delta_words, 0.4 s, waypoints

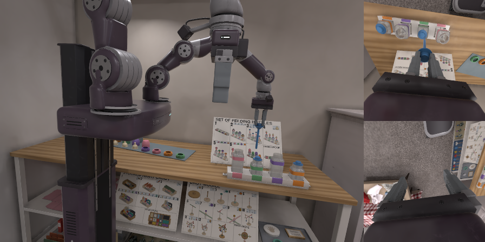R 83 15 428, 0 100 0, 17 0 99, 94. L 395 158 966, 2 100 7, -96 0 26, 23. Base. Camera 455, 1 17 98, 100 -5 0

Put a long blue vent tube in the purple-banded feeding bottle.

R left 1 tipaway 0 L left 1 close 3 B567498501
